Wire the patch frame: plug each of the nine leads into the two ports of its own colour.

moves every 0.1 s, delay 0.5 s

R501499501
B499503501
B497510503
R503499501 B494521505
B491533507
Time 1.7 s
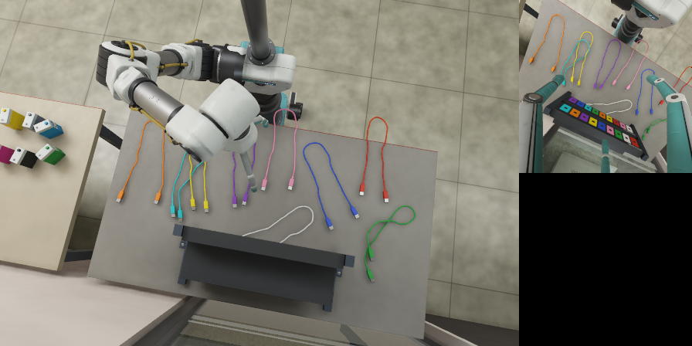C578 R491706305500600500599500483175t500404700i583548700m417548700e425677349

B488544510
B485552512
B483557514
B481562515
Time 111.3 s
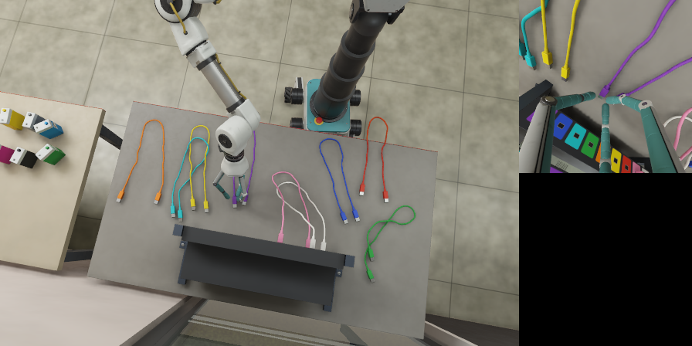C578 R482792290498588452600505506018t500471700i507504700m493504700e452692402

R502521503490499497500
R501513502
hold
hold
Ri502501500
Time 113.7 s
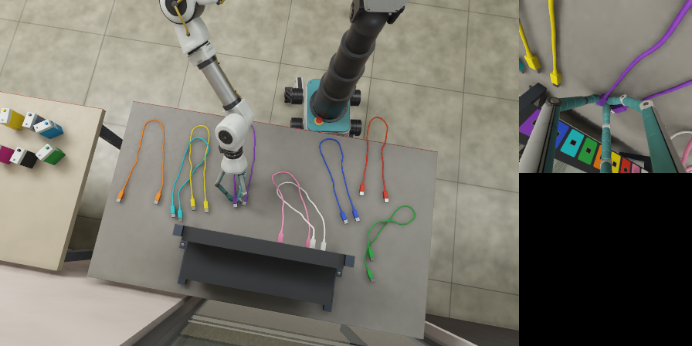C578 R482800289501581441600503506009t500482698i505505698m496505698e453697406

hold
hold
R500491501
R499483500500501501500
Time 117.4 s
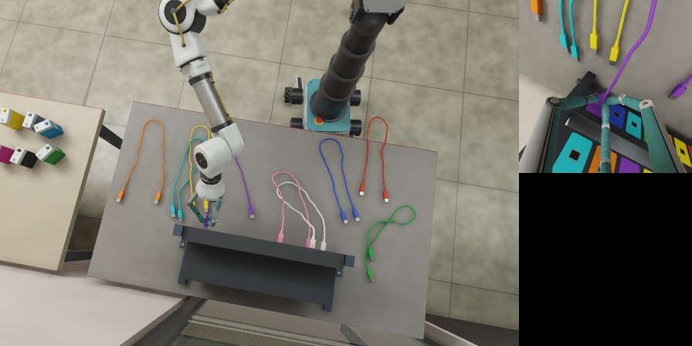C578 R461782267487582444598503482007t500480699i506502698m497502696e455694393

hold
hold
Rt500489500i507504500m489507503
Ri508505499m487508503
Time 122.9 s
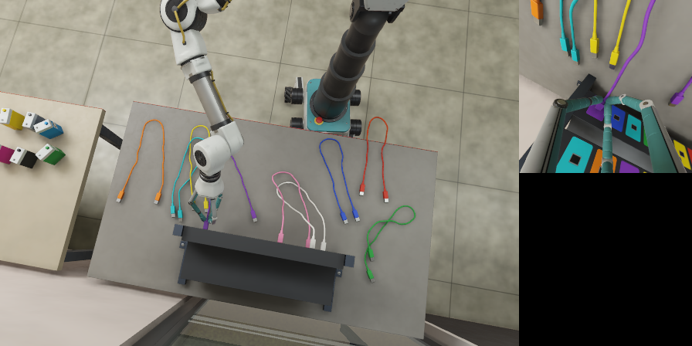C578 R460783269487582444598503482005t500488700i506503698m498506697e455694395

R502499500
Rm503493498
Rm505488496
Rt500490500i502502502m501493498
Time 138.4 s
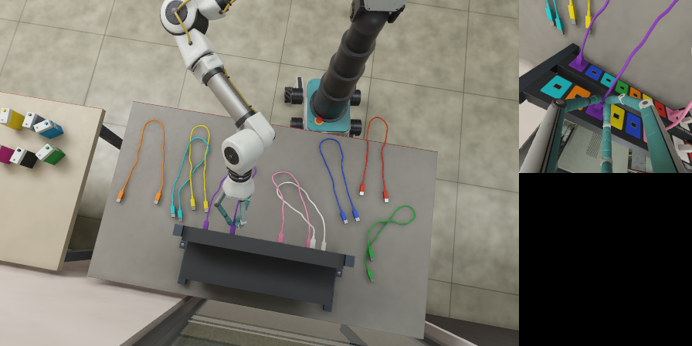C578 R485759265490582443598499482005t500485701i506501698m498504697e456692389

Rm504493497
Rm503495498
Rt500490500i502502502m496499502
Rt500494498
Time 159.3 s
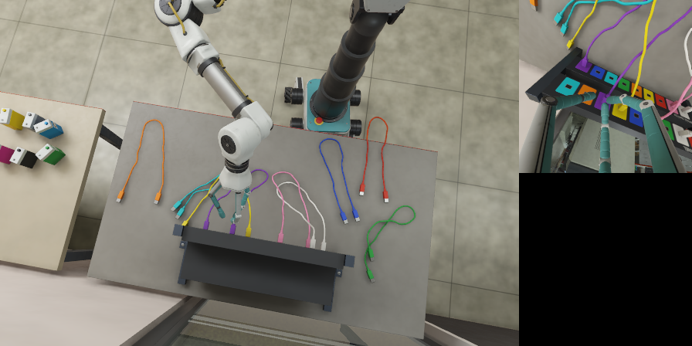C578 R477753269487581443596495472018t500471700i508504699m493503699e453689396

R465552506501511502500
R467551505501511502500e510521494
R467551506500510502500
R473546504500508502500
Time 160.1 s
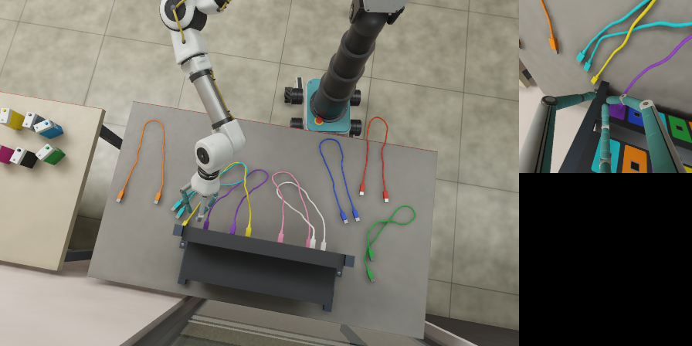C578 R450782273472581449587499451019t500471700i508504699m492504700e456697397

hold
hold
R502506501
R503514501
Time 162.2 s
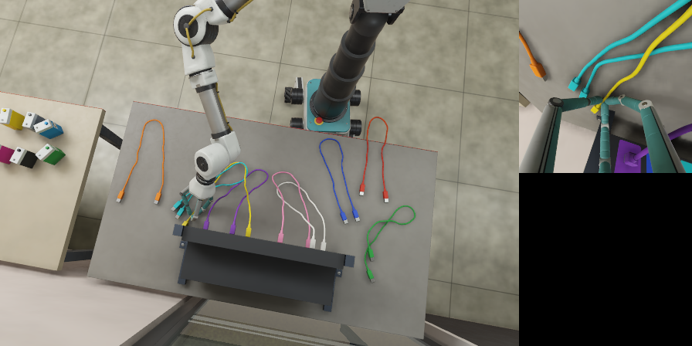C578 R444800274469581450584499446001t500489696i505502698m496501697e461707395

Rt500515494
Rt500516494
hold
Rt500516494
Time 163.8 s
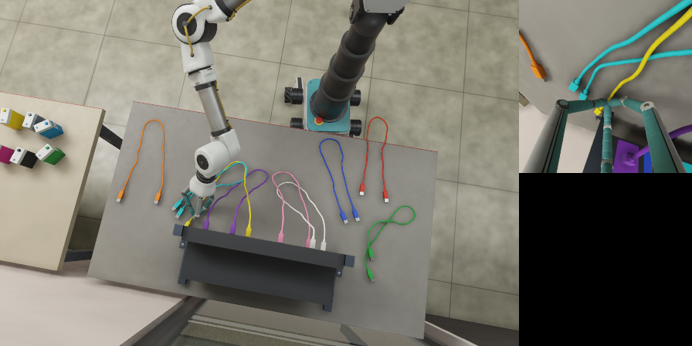C578 R445800276470581450585500448001t500497696i505508699m496507698e459705397

R506498514500497500500
hold
hold
hold
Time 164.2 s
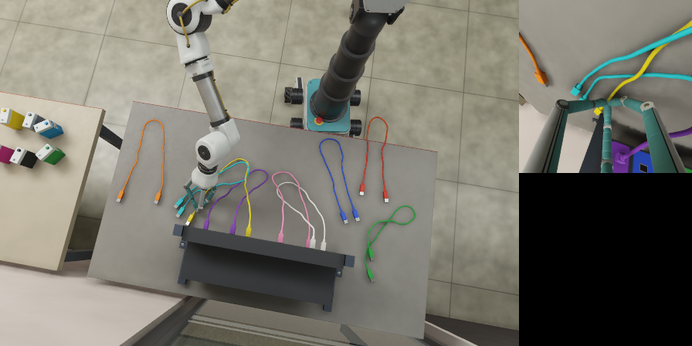C578 R448800283472581448588500453001t500497696i505508699m496507698e456702403

hold
hold
hold
hold
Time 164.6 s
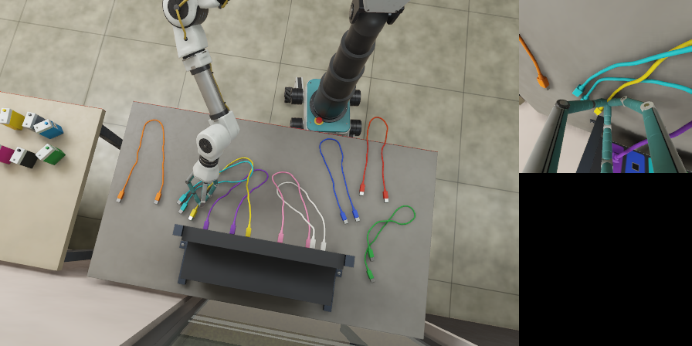C578 R449800286474581447589500455001t500497696i505508699m496507698e455700405

Rt500496503i503496501m496497501
Rt500487502
hold
Rt500490500i503496500
Rt500488501i504496501
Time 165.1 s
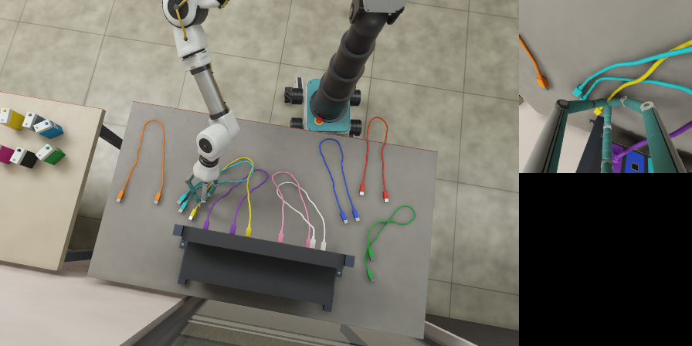C578 R449800286474581447589500455001t500497696i505508699m496507698e455700405

Rt500487501i505497501
Ri505499502
Ri505502502
Ri506504503
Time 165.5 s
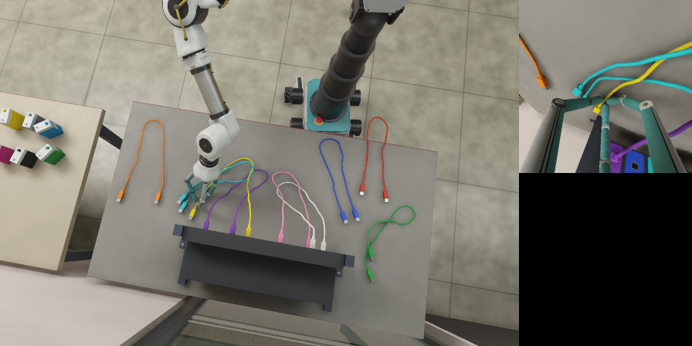C578 R449800286474581447589500455009t500485698i506505699m492504699e455700405

Ri506507503
Ri506508503
Ri506509502
hold
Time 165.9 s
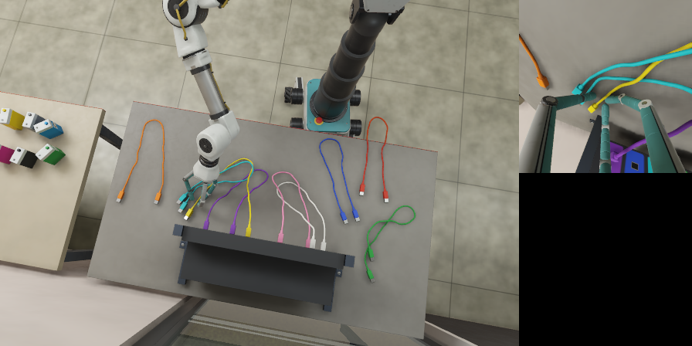C578 R449800286474581447589500455017t500471699i507502699m492504699e455700405

Ri508505502
Ri508500502
Ri508497502
Ri508494501
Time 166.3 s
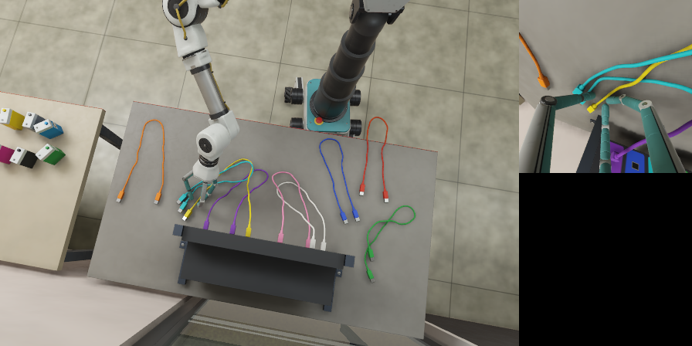C578 R449800286474581447589500455018t500471699i507506700m492504699e455700405

Ri508492501
R500499501i507492501
R500494497500501499500i505495502
R498488492499503498500i503500503
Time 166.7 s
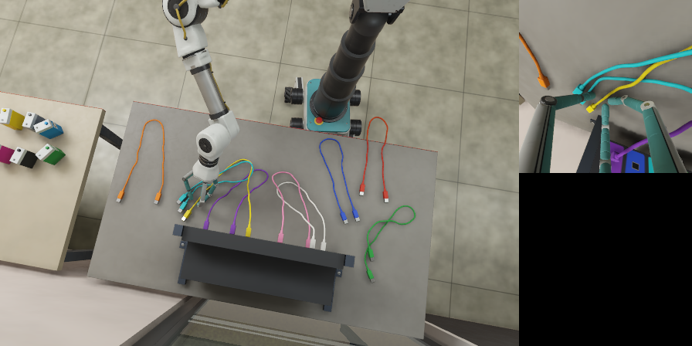C578 R449800286474581447589500455020t500471699i507507700m492504699e455700405

R492483483497506496500i501506503
R485481477496508495500i496509500
R482483475495509494500i496504498
R483486478496509494500i497500498
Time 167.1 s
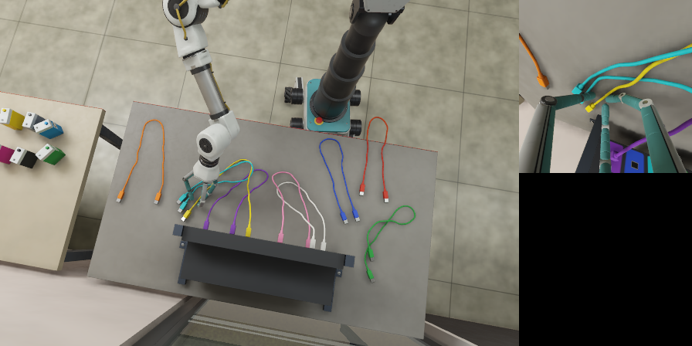C578 R449800286474581447589499455019t500471699i510499699m492504699e455700405

R488490485
hold
hold
hold
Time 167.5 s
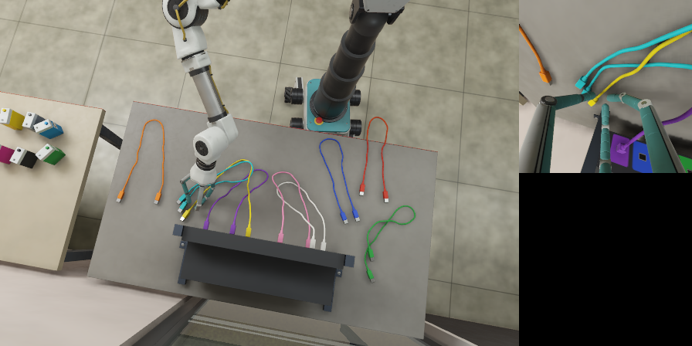C578 R446795280474581447586494450020t500471699i509506701m492504699e455700402

hold
R501506501498501499500
R500513501498502498500
R499518502498502498500
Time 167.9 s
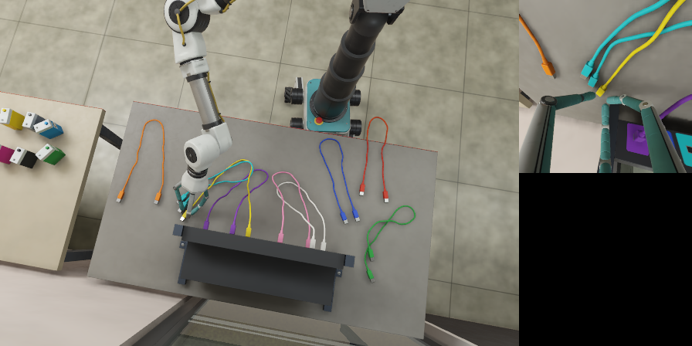C578 R442793275474580446582489444019t500471699i508505700m492504699e456701400

R497516502498501499500
R498510502
R499505503
Rt500497501
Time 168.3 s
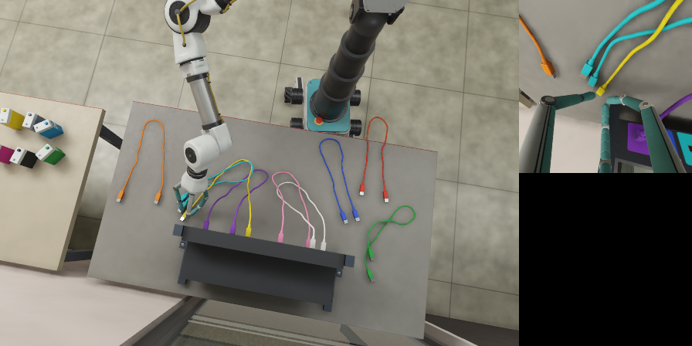C578 R442794275475580445582487444019t500471699i508505700m492504699e457702400

Rt500499501
hold
Rt500501500
Rt500501499
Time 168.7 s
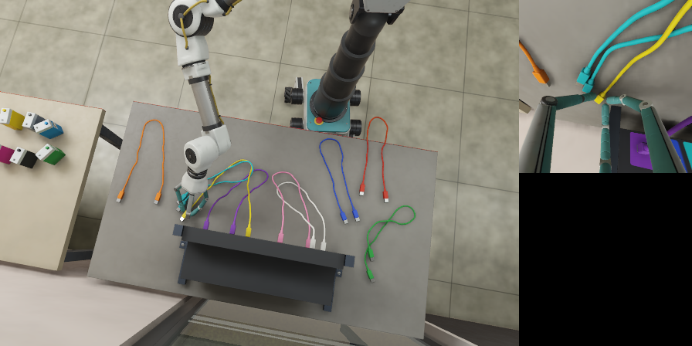C578 R441799275475579444581486443018t500471699i508505700m492504699e458704400

R501499500501501500500
R500499499502503501500
R500499498503503502500
hold
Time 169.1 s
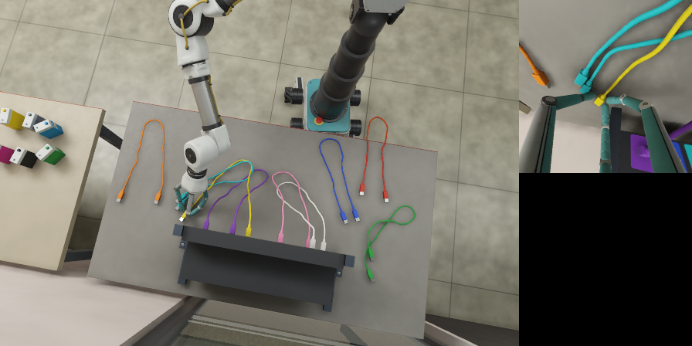C578 R441799275475579444581486443019t500471700i508505700m492504699e458704400

hold
hold
hold
hold
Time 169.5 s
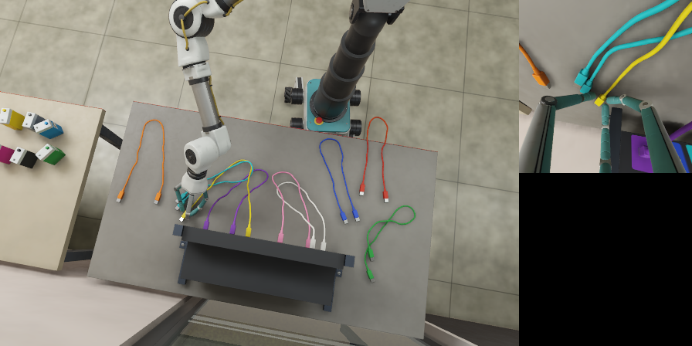C578 R440799275473580446580487441018t500472699i508505700m492504699e459705399

Rt500509501i493495496m507496497
Rt500517496
Rt500518495
Rt500519494i493495496
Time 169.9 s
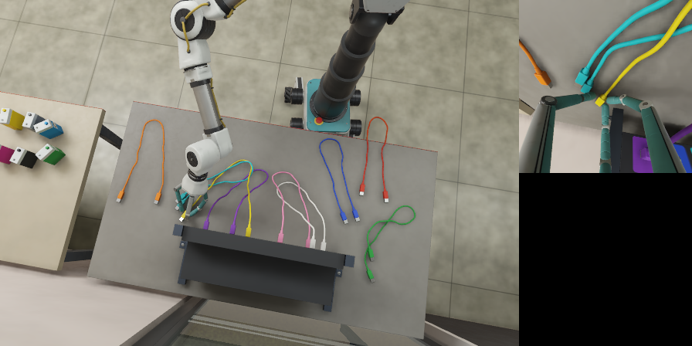C578 R440799275472580447580489441018t500472699i508505700m492504699e459705398

Rt500519494i488490494m507493497
Rt500518493i487486492m511488494
Rt500518494i489483493m511484493
Rt500518493i490481492m510481492
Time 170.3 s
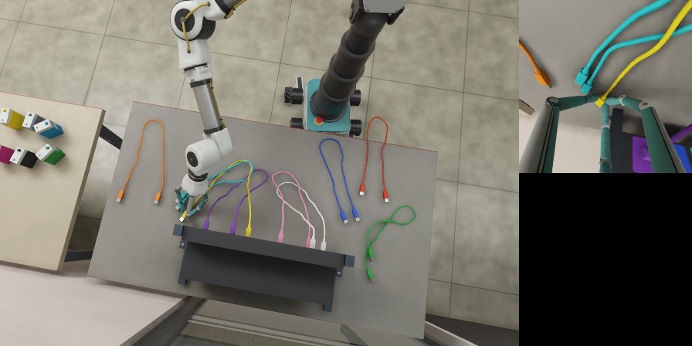C578 R440799275472580447580489441009t500481698i506505698m496504698e459705398

Ri491480492m509480492
hold
hold
hold
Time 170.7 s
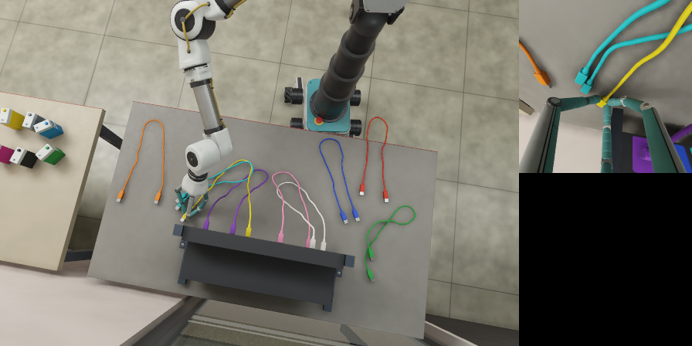C578 R440799275472580447580489441008t500484697i505506698m496506698e459705398

R502490507
R504482514
R510472523
R517465527500498501500
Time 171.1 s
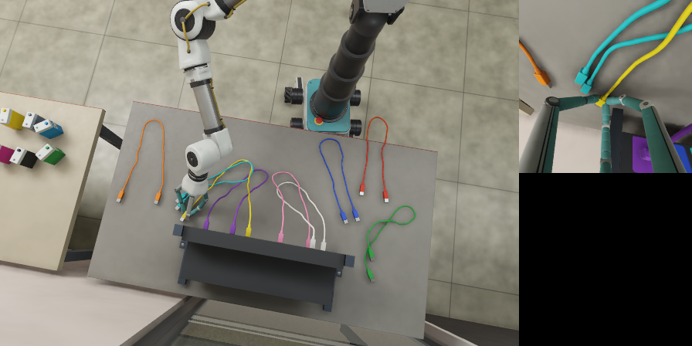C578 R440799275472580447580489441008t500481698i506503698m496503697e459705398

R527457521501496502500
R536450509501493502500
R543446500501492502500
R546445495501491502500e493478497
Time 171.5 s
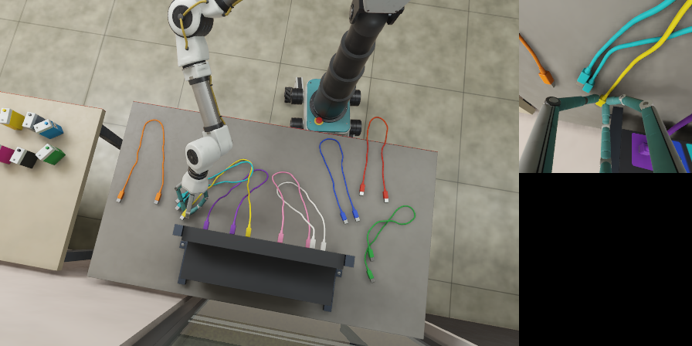C578 R441795278472580447580489441008t500481698i506503698m497503697e456702401

R547444494501491503500
R546444494501491503500
R547445494501491503500
R549448494502491503500
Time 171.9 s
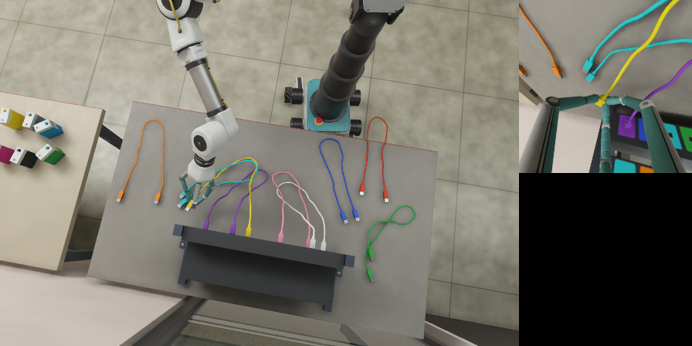C578 R451781282474580446583491445008t500481698i506503698m497503697e452693406

R555459493501490503500
R562471492501490503500
R567484490501491503500
R570491489501491503500
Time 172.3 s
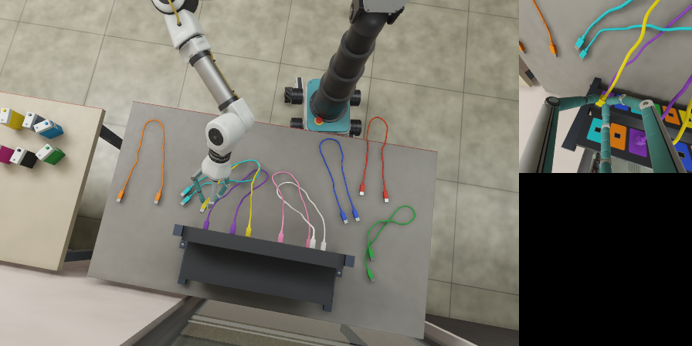C578 R466763280476580444589494454008t500481698i506503698m497503697e451688404

R571496489501491503500
R572498490500491503500
R571498490500491503500
R571499491500491503500
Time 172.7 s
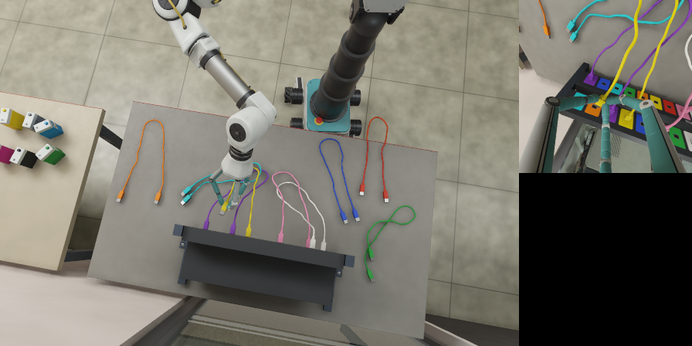C578 R485752277480580443593498464008t500481698i506503698m497503697e454692397

R571498490500491503500e533520463
R568502490500492503500e533518466
R553514492500493503500
R535530496
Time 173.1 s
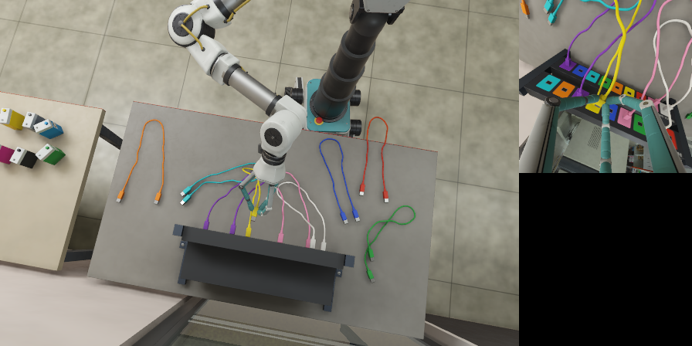C578 R507752273483580442596501473008t500481698i506503698m497503697e462701385

R517542499
R506548501
R494547501
R486545501
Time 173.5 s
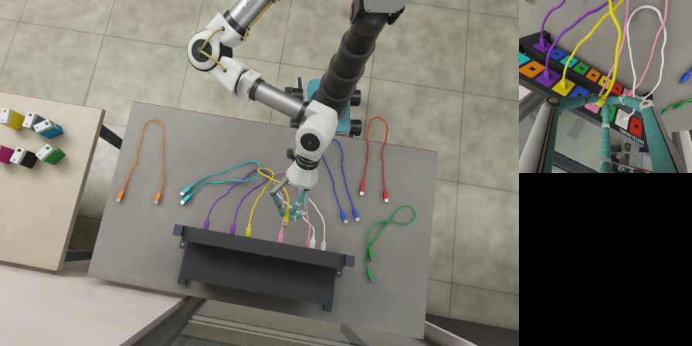C578 R529753269485579441598505482008t500481698i506503698m497503697e474708373

R476539499
R470534496
R473525488
R480517483
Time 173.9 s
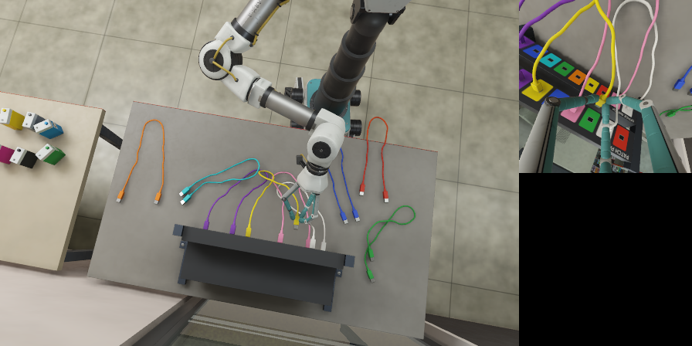C578 R533767269486579441599506484008t500481698i506503698m497503697e477714374

R490508485
R497503491
R500500497
hold
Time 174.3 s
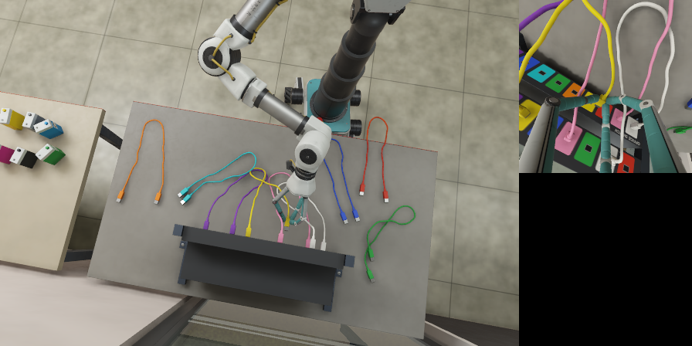C578 R524780267486579440599505484008t500481698i506503698m497503697e475715379

hold
R500498496500501499500
R499498491500502498500
R499498488500503498500
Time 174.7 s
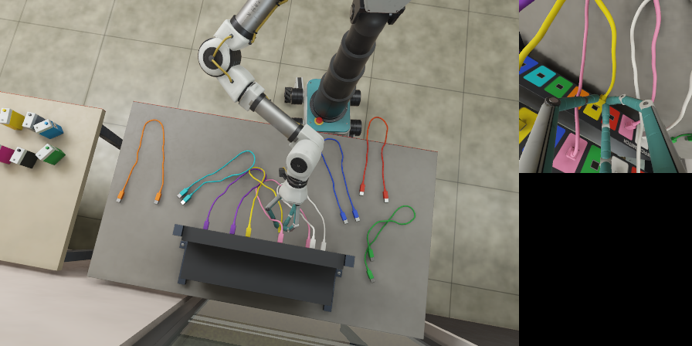C578 R522782263486579440599505484008t500481698i506503698m497503697e476716378

R499499488
R500498490
R499498491
R499498491
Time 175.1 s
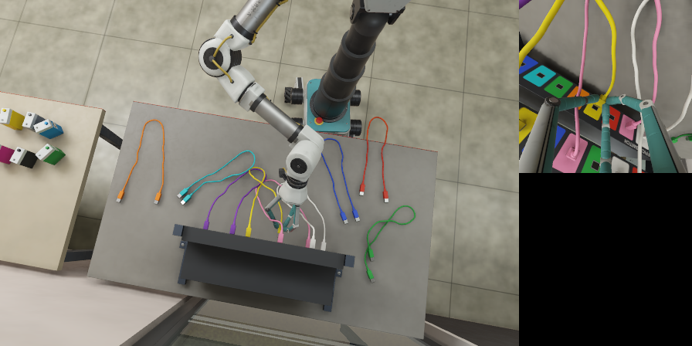C578 R521782262486579441598505483008t500481698i506503698m497503697e477716377

R499499491
hold
hold
hold
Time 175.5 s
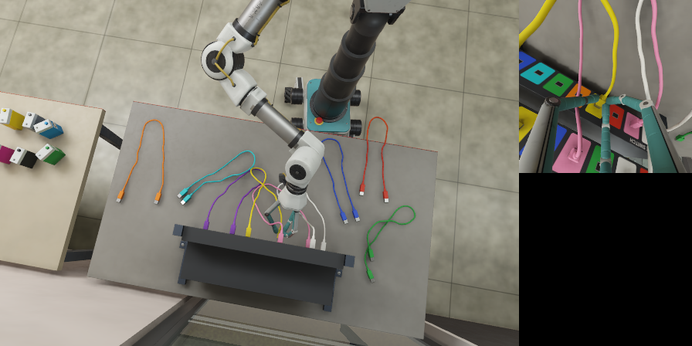C578 R521782258486579441598504481008t500481698i506503698m497503697e478716375

R500498497
hold
hold
Rt500489500i503502500m489507503
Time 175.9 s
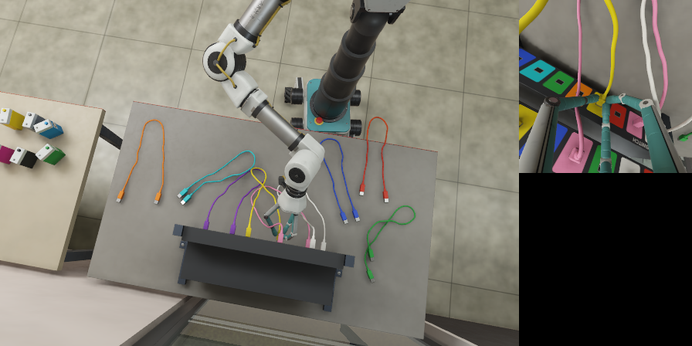C578 R520782257486580441598504481008t500480698i508501698m498502696e479716374

Ri505503500m487508504
Rt500488500i506504500m486509504
Rt500496500m495503501
Rt500501501i499500501m503498499
Rt500504501i497498501m507494498
Rt500502501i496499501
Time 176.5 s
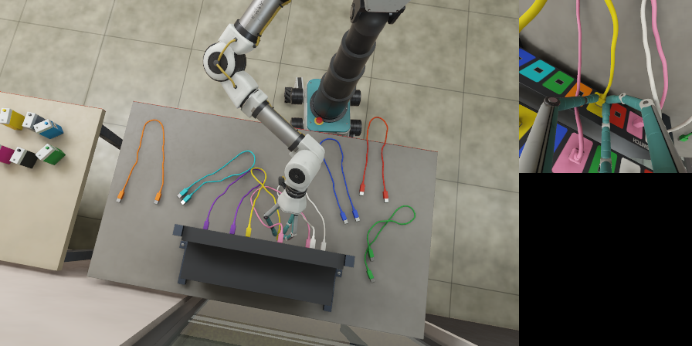C578 R520782256486580441598504481014t500476697i509502697m495504697e480716373

Rt500499501m502498500
Ri499501500m498501501
hold
Rt500498501i500501501
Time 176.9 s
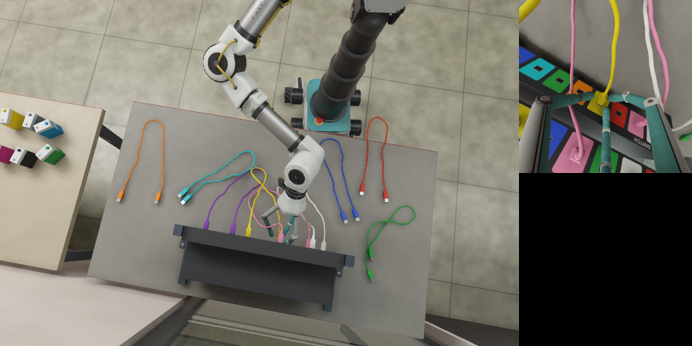C578 R520782256486579441598504481026t500470698i513505698m488508699e480716373

Rm499500501
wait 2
R501500506
R502500510501499500500
R501501515502498500500
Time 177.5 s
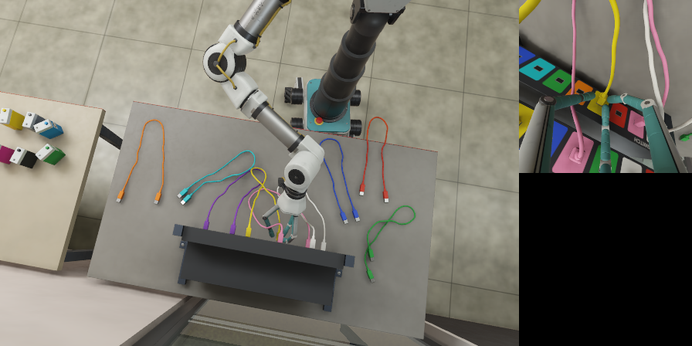C578 R520782256486579441598504481023t500469700i510505700m490505700e479716373

R502501515e490494506
R501501512e492495505
hold
hold
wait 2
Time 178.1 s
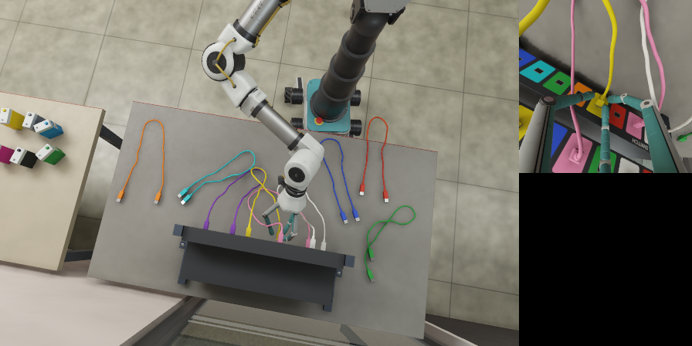C578 R520782258486580442598504482023t500469700i510505700m490505700e478715375

Rt500509501i490495496m509495496
Rt500510500
Rt500511500
Rt500512499m506497498
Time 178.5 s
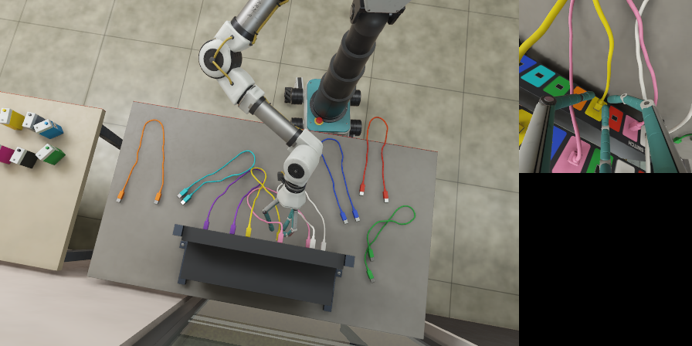C578 R521783261487580442598504483023t500469700i510505700m490505700e477715376

Rt500512499
Rt500513498m505497498
Rt500514497m509493496
Rt500514496m513488494
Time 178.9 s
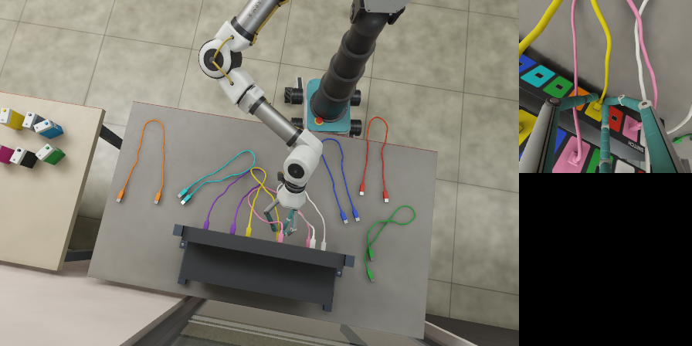C578 R521783261487580442598504483008t500480700i504501697m494503698e477715376

Rm512485493
Rt500513496m511483492
Rm511483492
Rm510481492
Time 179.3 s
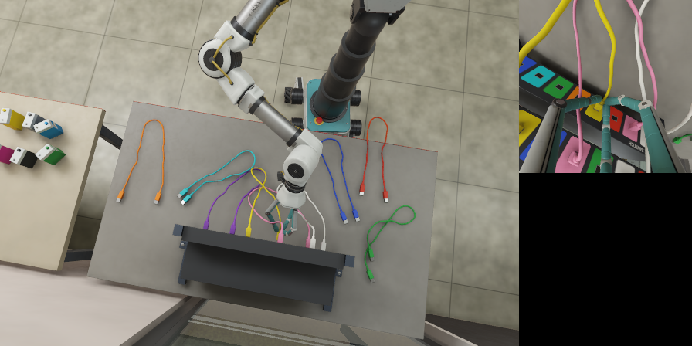C578 R520783261487580442598504483005t500487701i504503698m495506698e477715376

Rm509480492
hold
R501498499
R501498497
R500498494
R499498490500500500500
R498497486
R498497482m505493498
R498496481m507489497
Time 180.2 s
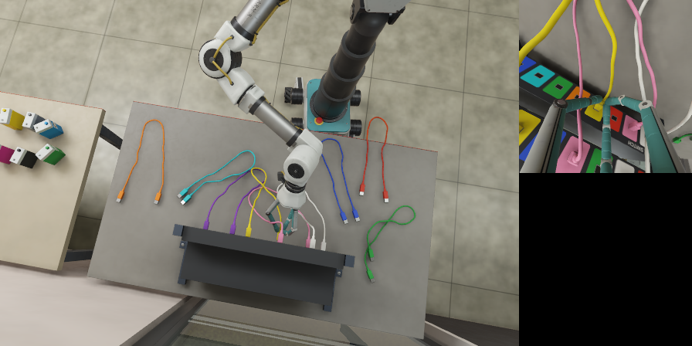C578 R521783261487581442598504483004t500487701i504502698m496505698e477715375

R498497483m509485495
R499497488m508481494
R500497493m509480493
R501497497m509480492
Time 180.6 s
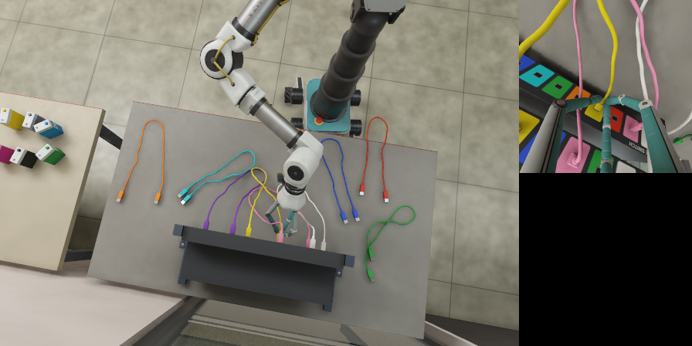C578 R520783259487581443598504483004t500487701i505502698m497505697e478715374

R501498500
R501498501
hold
Rm504493498
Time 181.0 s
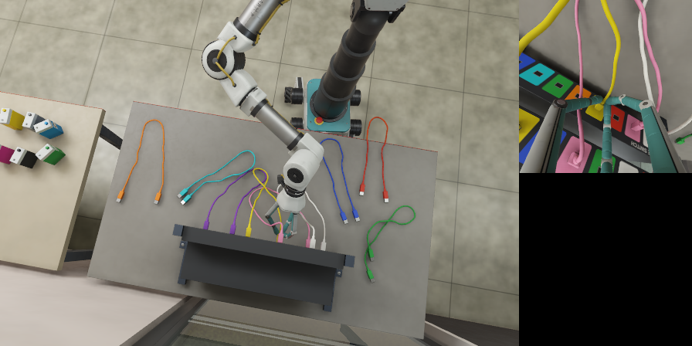C578 R520783259487581444598504482004t500487700i506503698m497506698e479715373

Rm507489496
Rm510485494
Rm510481492
Rt500490500i502501502m502486498
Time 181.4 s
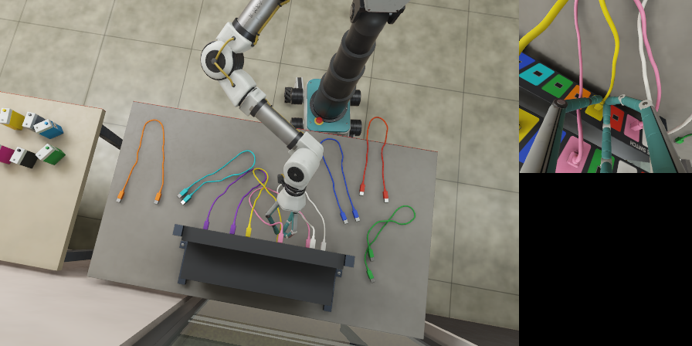C578 R520783259487581443598504483004t500486701i505502698m496505698e478715374

Rt500494498m499485499
Rt500494497m496487500
Rt500494498i500501500m492492502
Rt500490499m488497503
Rt500488501m484502503
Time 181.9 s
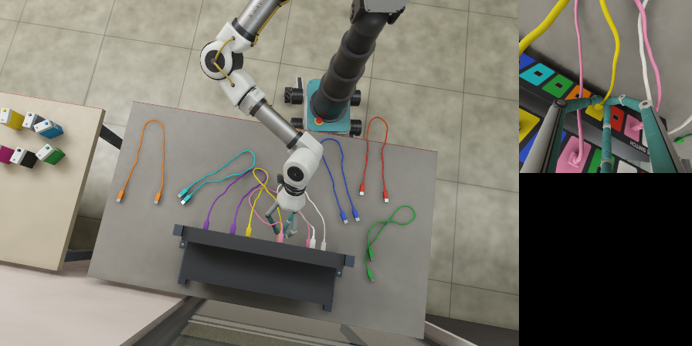C578 R520783259487581443598504483005t500487701i505503698m496505698e478715374

R497498500t500494502m485504503
Rt500499502m486505502
Rt500502501m490506501
Rm501504500
